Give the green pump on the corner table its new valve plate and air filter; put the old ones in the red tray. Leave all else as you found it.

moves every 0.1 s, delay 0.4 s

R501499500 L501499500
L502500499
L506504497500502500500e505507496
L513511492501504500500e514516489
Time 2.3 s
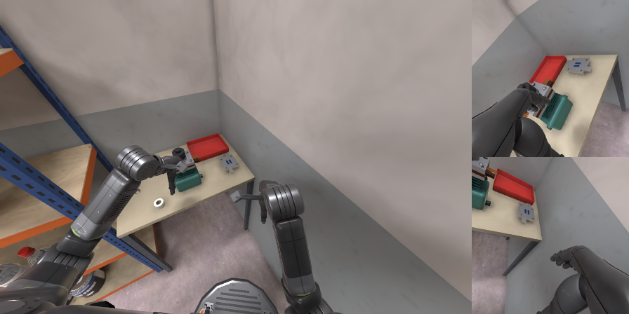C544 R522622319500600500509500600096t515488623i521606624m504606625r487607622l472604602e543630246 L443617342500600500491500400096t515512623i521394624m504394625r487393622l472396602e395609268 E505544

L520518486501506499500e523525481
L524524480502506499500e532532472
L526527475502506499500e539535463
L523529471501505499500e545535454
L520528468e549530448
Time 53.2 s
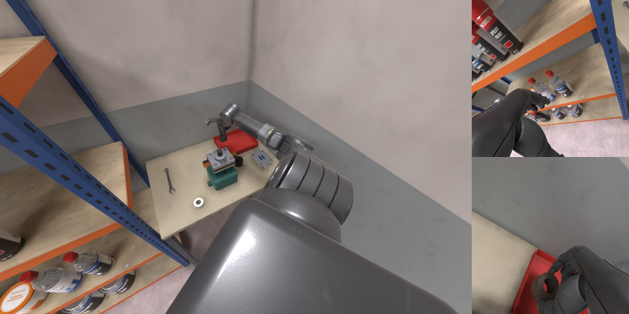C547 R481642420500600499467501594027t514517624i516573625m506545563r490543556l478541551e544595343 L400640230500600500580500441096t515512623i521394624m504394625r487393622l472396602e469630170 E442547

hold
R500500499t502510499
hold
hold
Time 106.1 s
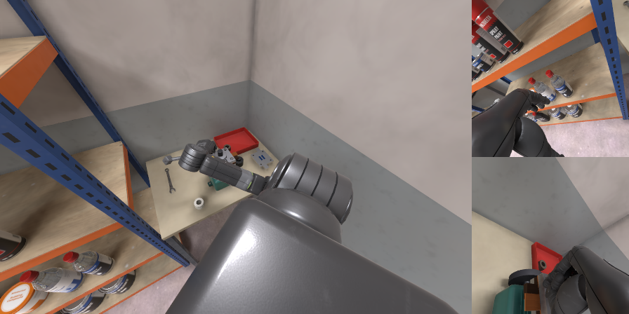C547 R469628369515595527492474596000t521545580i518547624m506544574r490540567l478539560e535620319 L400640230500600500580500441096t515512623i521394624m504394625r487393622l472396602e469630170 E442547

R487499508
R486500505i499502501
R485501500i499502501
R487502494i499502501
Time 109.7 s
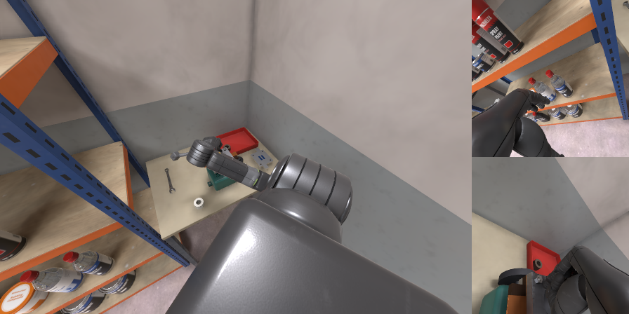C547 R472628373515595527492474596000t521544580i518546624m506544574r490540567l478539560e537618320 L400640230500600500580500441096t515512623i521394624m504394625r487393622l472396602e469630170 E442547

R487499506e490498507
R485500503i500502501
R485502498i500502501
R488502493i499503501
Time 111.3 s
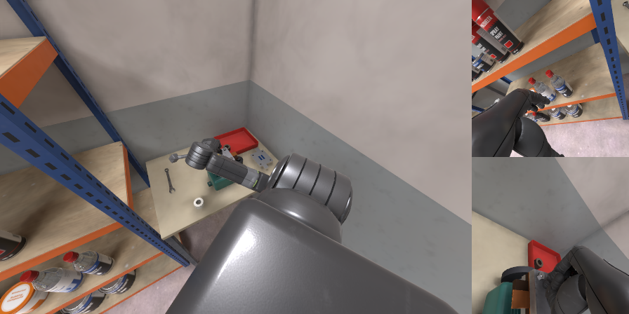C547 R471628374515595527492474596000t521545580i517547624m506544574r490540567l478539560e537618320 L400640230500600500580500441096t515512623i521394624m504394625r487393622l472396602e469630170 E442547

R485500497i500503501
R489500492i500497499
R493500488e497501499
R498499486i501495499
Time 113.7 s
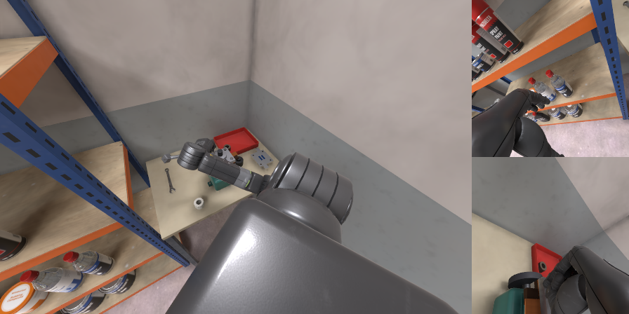C547 R466628369515595527492474596000t521545580i517549625m506544574r490540567l478539560e532620320 L400640230500600500580500441096t515512623i521394624m504394625r487393622l472396602e469630170 E442547

R495499514
R489499509
R487499506
R485500502i500502501
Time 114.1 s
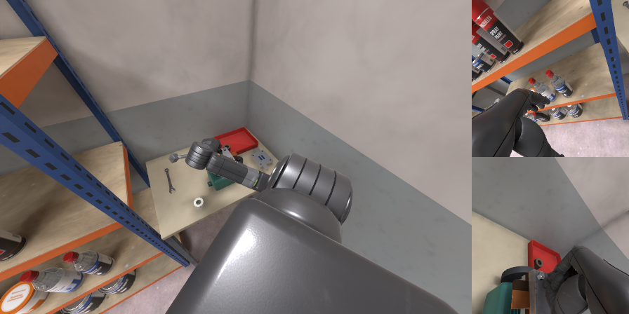C547 R471628373515595527492474596000t521544580i517547624m506544574r490540567l478539560e537618321 L400640230500600500580500441096t515512623i521394624m504394625r487393622l472396602e469630170 E442547

R484501497
R487501492
R492500488i500497499
R498499485i500497499
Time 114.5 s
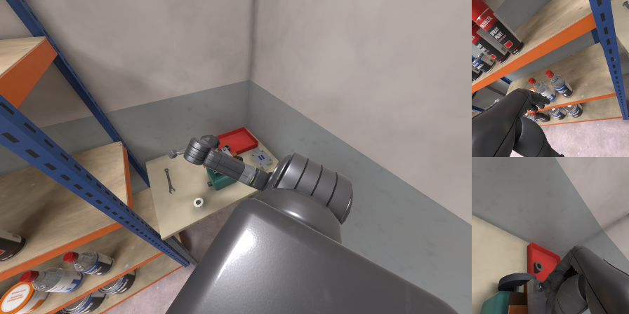C547 R467627376515595527492474596000t521545580i517551625m506544574r490540567l478539560e533618322 L400640230500600500580500441096t515512623i521394624m504394625r487393622l472396602e469630170 E442547

R501499483
R508499486
R518499493
R521498504e522495502
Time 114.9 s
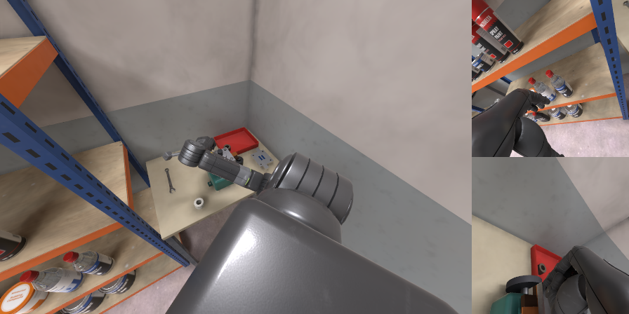C547 R465628372515595527492474596000t521545580i517551625m506544574r490540567l478539560e531619321 L400640230500600500580500441096t515512623i521394624m504394625r487393622l472396602e469630170 E442547

R515500513
R504500516
R495500514
R489499509
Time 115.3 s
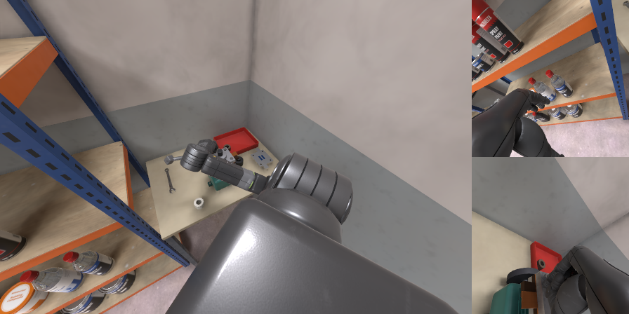C547 R471628370515595527492474596000t521545580i517548624m506544574r490540567l478539560e536619320 L400640231500600500580500441096t515512623i521394624m504394625r487393622l472396602e469630171 E442547

R486499506
R485499502
R485499497
R488500492
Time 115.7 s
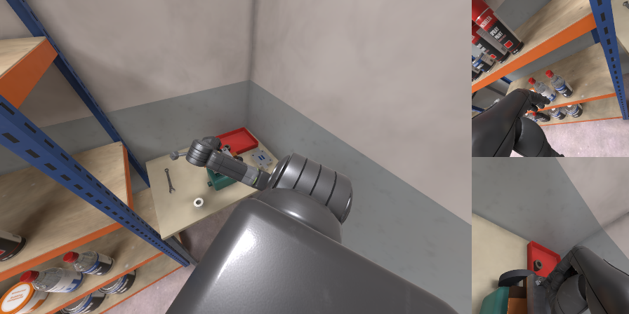C547 R470628375516595527492474596000t521545580i517548624m506544574r490540567l478539560e536618322 L400640230500600500580500441096t515512623i521394624m504394625r487393622l472396602e469630170 E442547

R492500488
R497499485i501496499
R501499482
R508500486i501496499
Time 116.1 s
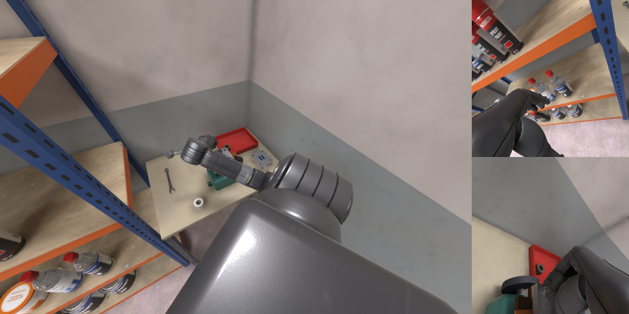C547 R465628375515595527492474596000t521545580i517550625m506544574r490540567l478539560e531618322 L400640230500600500580500441096t515512623i521394624m504394625r487393622l472396602e469630170 E442547

R517499493
R520498505i500501500
R514499513e516494505
R506500514e508495507
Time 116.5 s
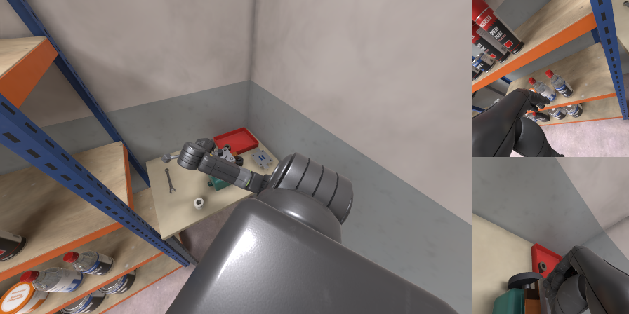C547 R466628369515595527492474596000t521545580i518547624m506544574r490540567l478539560e532619320 L400640230500600500580500441096t515512623i521394624m504394625r487393622l472396602e469630170 E442547

Ri499500500
Ri500498500
R498498500
Ri500501500
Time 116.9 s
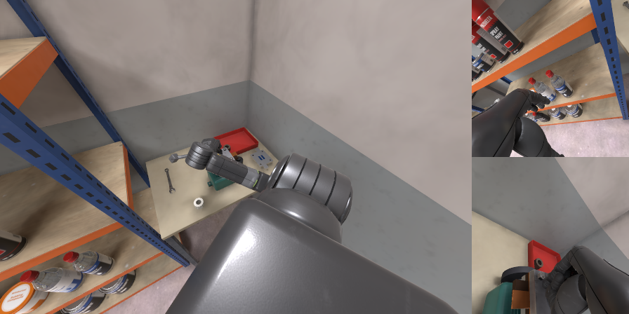C547 R471628373515595527492474596000t521545580i518548624m506544574r490540567l478539560e537618321 L400640230500600500580500441096t515512623i521394624m504394625r487393622l472396602e469630170 E442547

R499499500
Ri500502501
hold
R496499503
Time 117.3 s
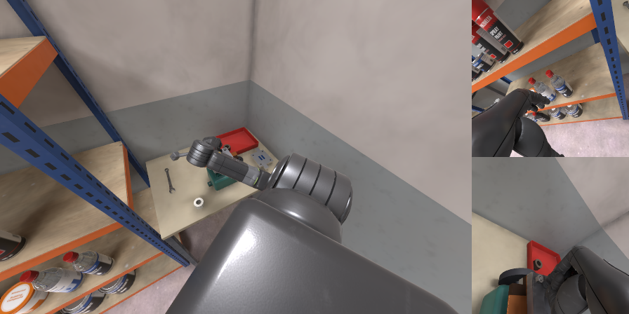C547 R471628373515595527492474596000t521544580i518546624m506544574r490540567l478539560e538618322 L400640230500600500580500441096t515512623i521394624m504394625r487393622l472396602e469630170 E442547

R492499506i499501500
R488499507
R485500504
R484500500i500502501
R485501494i500501500
R489501489
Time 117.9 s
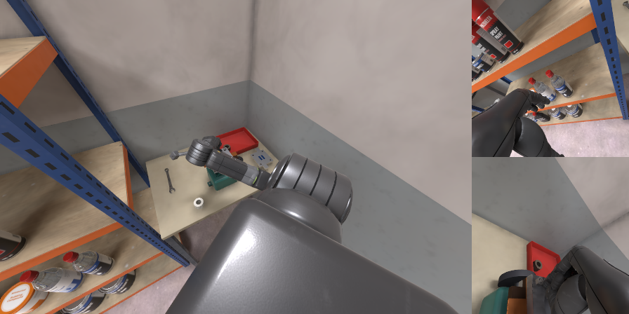C547 R470627375516595527492474596000t521544580i517547624m506544574r490540567l478539560e535617322 L400640230500600500580500441096t515512623i521394624m504394625r487393622l472396602e469630171 E442547

R495500486
R500499484
R504499484
R512500490
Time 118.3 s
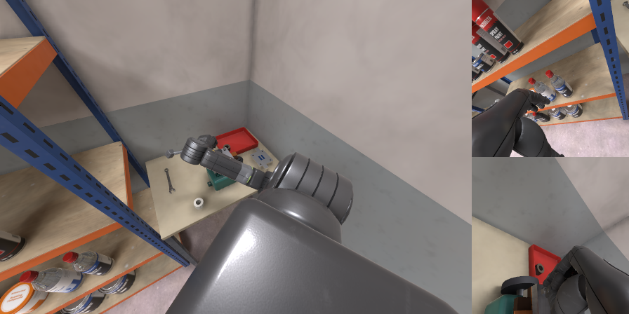C547 R465627375515595527492474596000t521545580i517549625m506544574r490540567l478539560e531618322 L400640230500600500580500441096t515512623i521394624m504394625r487393622l472396602e469630170 E442547

R519500499i500502501
R517499509
R510499515e512494506
R499499515
